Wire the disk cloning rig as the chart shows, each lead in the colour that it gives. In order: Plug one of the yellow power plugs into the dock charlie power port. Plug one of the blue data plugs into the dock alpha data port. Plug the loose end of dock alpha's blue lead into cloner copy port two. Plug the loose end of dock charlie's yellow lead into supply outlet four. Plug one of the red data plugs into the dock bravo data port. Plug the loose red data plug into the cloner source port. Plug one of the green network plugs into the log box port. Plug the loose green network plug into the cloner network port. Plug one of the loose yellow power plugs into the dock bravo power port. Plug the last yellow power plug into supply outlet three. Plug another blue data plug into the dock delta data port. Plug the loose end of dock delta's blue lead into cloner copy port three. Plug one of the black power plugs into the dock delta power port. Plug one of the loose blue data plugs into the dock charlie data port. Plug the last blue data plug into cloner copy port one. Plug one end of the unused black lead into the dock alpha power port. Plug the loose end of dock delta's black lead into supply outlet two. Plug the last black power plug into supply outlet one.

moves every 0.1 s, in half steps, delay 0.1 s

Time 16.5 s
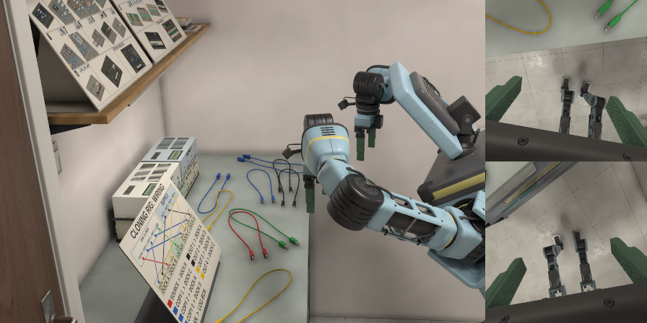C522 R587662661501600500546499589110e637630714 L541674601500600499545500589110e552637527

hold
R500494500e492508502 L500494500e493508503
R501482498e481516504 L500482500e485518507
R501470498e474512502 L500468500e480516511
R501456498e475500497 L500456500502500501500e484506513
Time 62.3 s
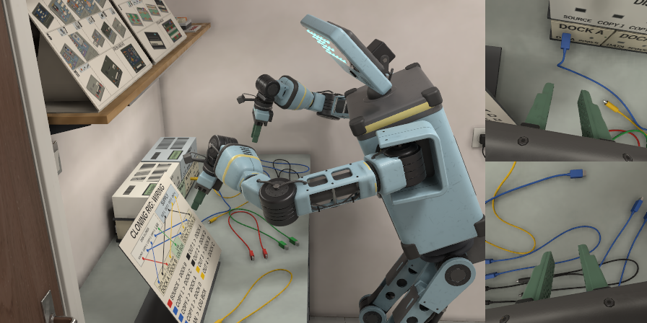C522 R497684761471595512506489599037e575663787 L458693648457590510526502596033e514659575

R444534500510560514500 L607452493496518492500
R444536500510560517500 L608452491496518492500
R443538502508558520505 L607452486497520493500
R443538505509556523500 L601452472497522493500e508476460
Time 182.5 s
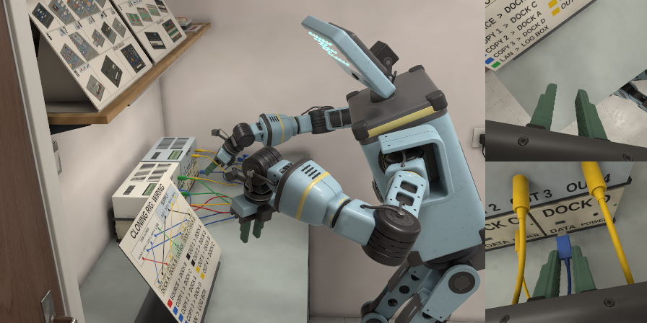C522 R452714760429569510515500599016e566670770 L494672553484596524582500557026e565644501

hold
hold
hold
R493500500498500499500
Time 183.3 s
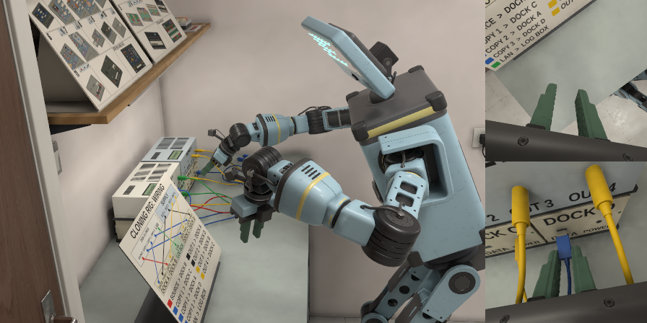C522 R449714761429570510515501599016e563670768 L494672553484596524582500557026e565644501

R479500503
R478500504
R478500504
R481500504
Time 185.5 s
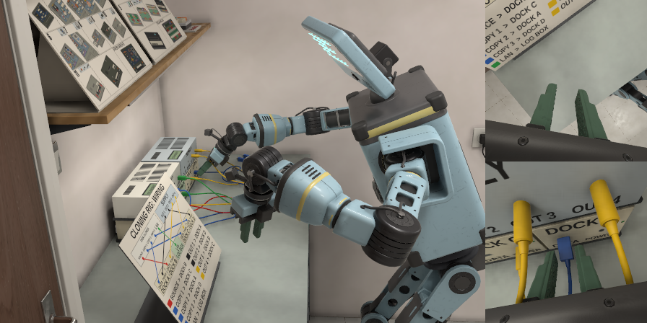C522 R446714761429570510514501599033e561670766 L494672553484596524582500557026e565644501

hold
R504498501
R517484497
R532468495
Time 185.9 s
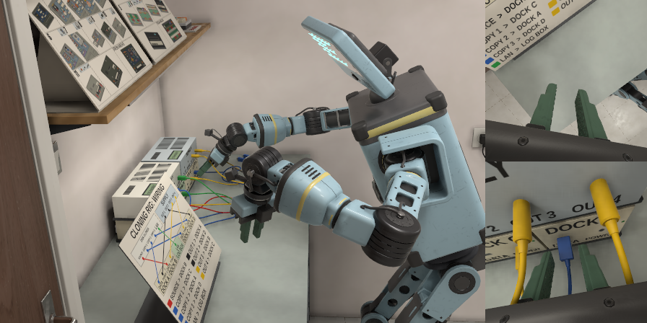C522 R448713761429570510514501599033e562670767 L494672553484596524582500557026e565644501

R548450494
R559440492
R566434489499498497500e548464540
R569436484501494496497e547460537
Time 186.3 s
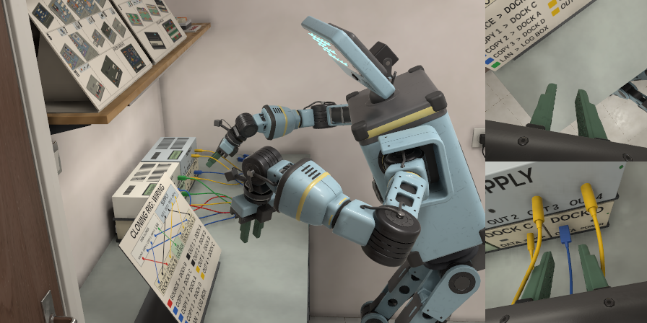C522 R460700759430570509514500599033e572664775 L494672553484596524582500557026e565644501

R574442478506484492500
R579450469510474485494
R579464462512462479500
R574478456514452476496
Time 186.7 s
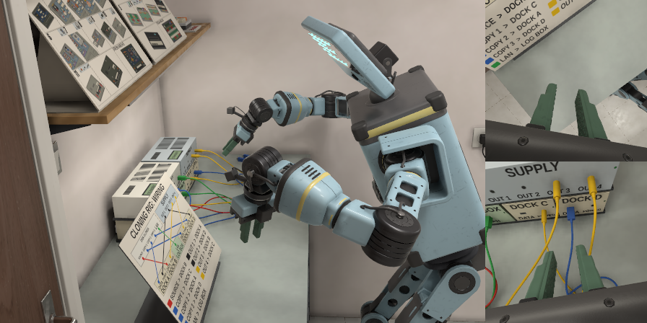C522 R476690753435576503496493600027e581657781 L494672553484596524582500557026e565644501

R569492453513446475500
R563502451511442476497 L500500500
R557510452510440478500
R552514453509438480496
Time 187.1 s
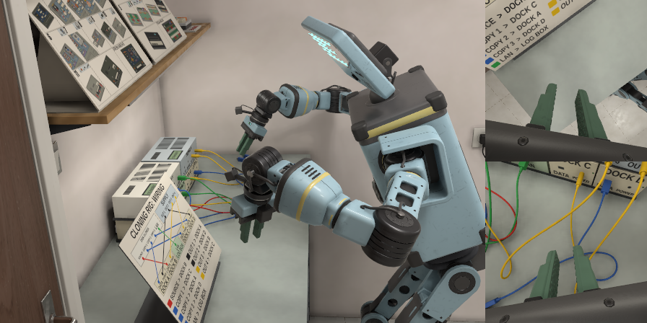C522 R489689743451586487455487588020e584654783 L494672553484596524582500557026e565644501

R549518453505436482500
R546520454504436483496e492498497
R543522454500436486500e491502496
R543522454496436488497e489506495
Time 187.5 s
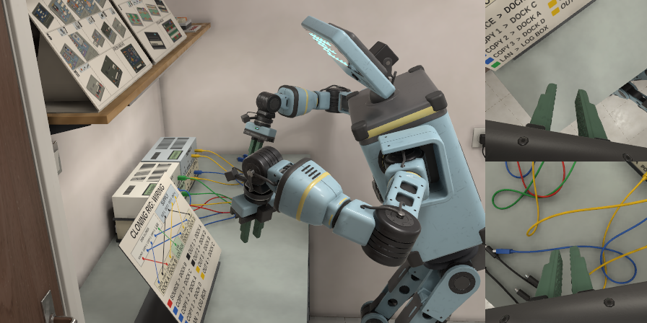C522 R499694733471592472419492558012e583654782 L494672553484596524582500557026e565644501

R543526454494434491500e487512494
R543524454492436494500e487514494
R544524453489436495500e484514491
R544526453486438495492
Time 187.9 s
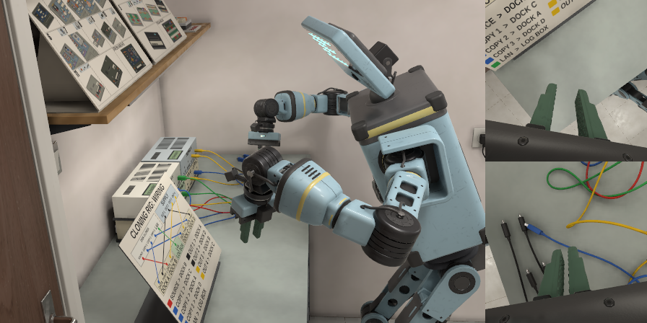C522 R509699723492591459401498514008e580657781 L494672553484596524582500557026e565644501

R542530453485444497500
R538536456484452499500
R525536464490468500500
R514534473496486499500
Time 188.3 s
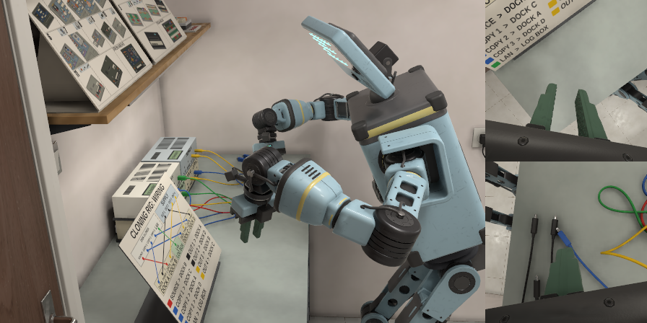C522 R516706713509587451402499480000e577662779 L494672553484596524582500557026e565644501

R506522485
hold
hold
hold
R498478506503510499500 L505506528
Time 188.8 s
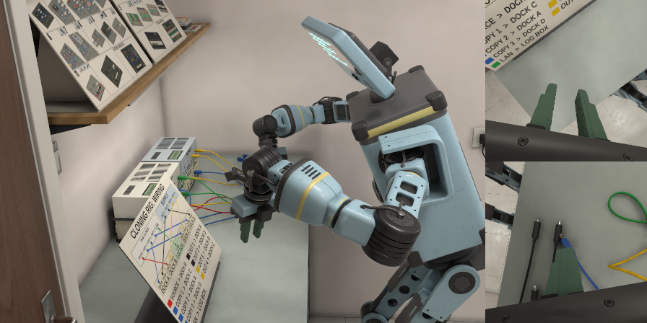C522 R517709711510586450402499478000e577663778 L494672553484596524582500557026e565644501

R498456513508522498510 L513512560
R500442532512534496507 L516518586
R501440549516542494506 L516522603e451510522
R500440560516546494500 L511524612
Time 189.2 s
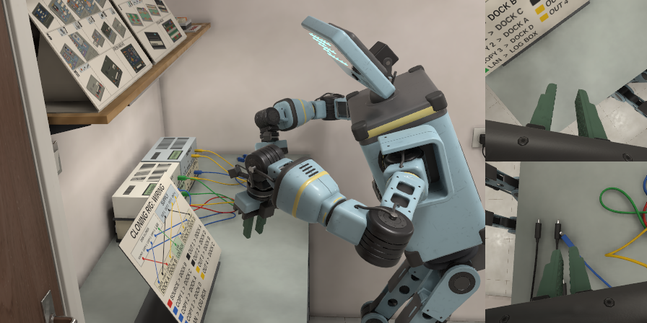C522 R517700716503589455400502497004e581657781 L497675567484596524582500557026e558646504

R500444563513548495503 L505524613502500501500
R501444566512548496500 L507526614
R501444566511548498504 L511524614502500501500
R502446567510548500500 L516524618
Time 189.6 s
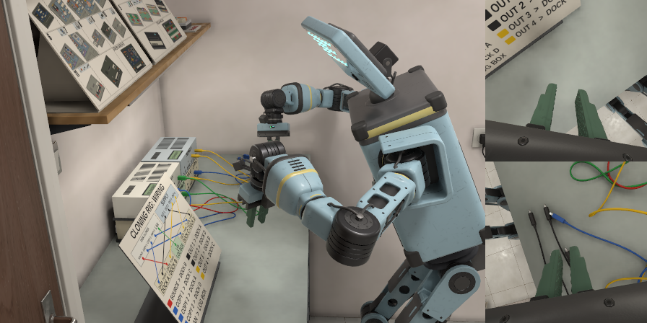C522 R517687730492593465405504532015e589651785 L498680591483595525582500557026e541651515

R502448567509548501503 L520524620e425516575
R502448564509546501500 L522524620502500501500
R500452560506544502500 L525522616
R501462549503536502500 L530524615
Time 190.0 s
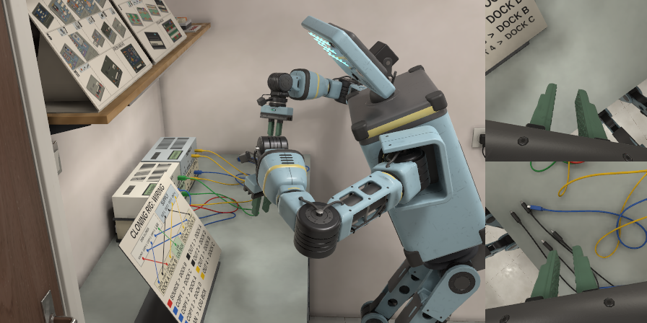C522 R518676744481595475422501563018e596646787 L503685617483595525582500557026e526654533

R501472537503526502500 L534524613502500501500
R501484520502514501500 L535524611
L535524609
L534524606502500501500e472510602
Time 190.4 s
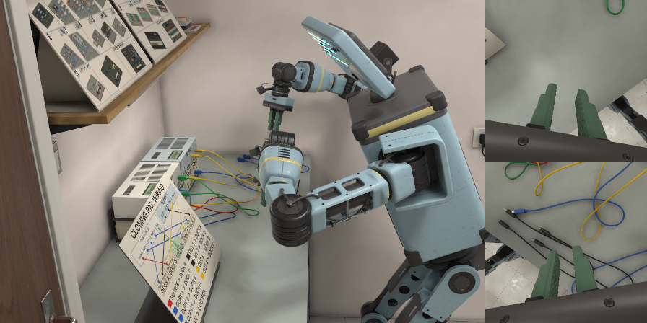C522 R518671750476595480434499575018e599644787 L510690641482595525582500557026e516659556

L534524606
L531522606502502501500
L531524606
L527524606503500499500
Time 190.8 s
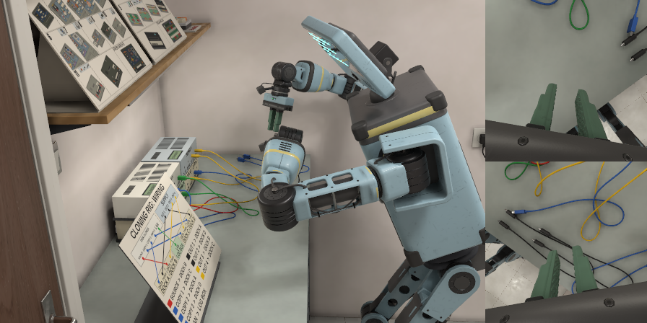C522 R518671750476595480434499575018e599644787 L516695661482595526582500557026e513660573

L525524605
L520526601503500502500
L518530597e519504588
L515532588
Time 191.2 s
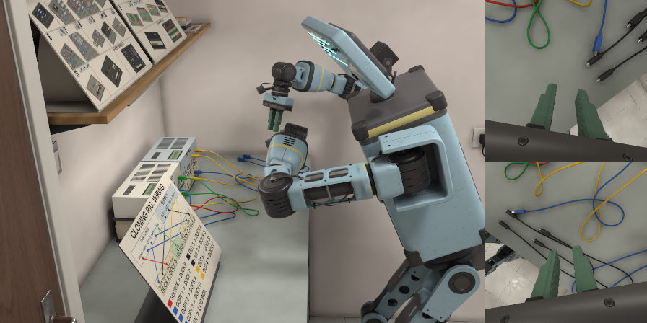C522 R518671750476595480434499575018e599644787 L522701684482595527582500557026e515663595

L510534574
L501540549
R500500500 L493538524
L493522507
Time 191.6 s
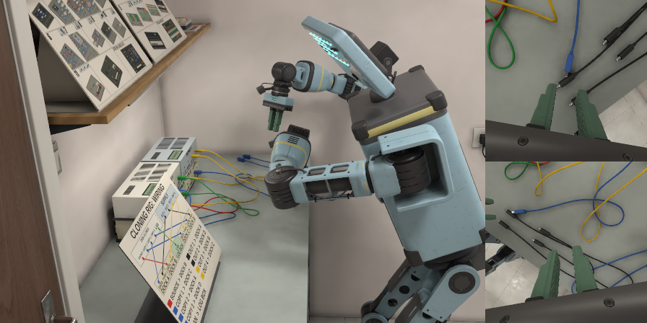C522 R518671750476595480434499575018e599644787 L524708700481594527582500557026e520665610

L497508501
hold
hold
hold
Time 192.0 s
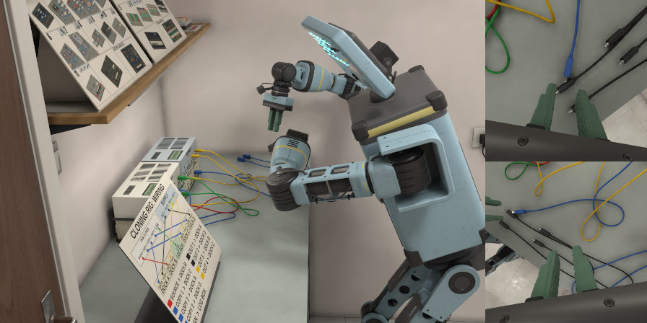C522 R518671750476595480434499575018e599644787 L523711701481594527582500557026e521666610

hold
L498498499
hold
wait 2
L492510512500500500496
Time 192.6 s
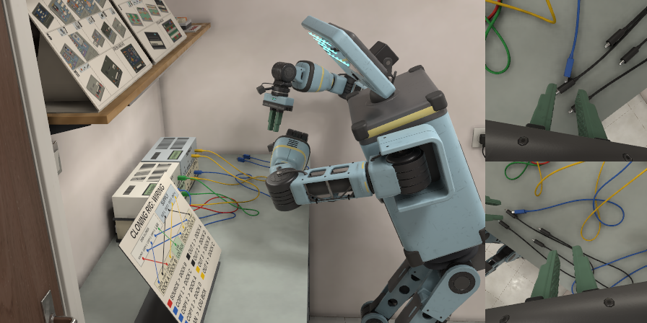C522 R518671750476595480434499575018e599644787 L523711700481594527582500557026e520666610

L483522522500500500493
L478532529
L480536530
L483534525502500501500
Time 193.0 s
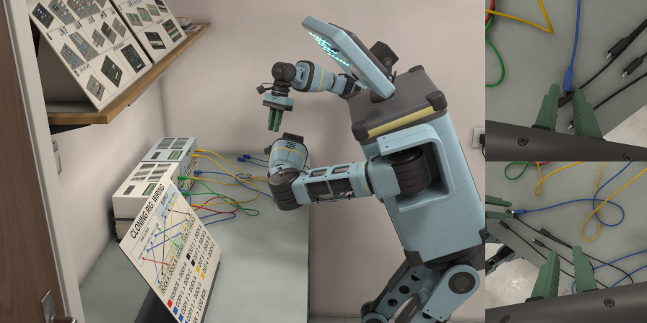C522 R518671750476595480434499575018e599644787 L519717706481594527582500557019e523668614

L489530517
L492524509
L495516507
L502508501
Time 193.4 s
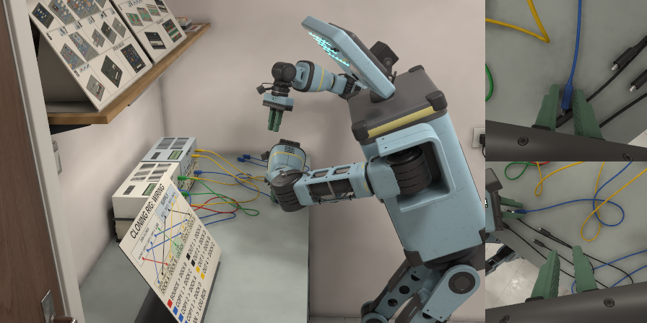C522 R518671750476595480434499575018e599644787 L517722708481594528582500557019e525670616

L506504492
L509502484
L511500483e491496484
L510500485
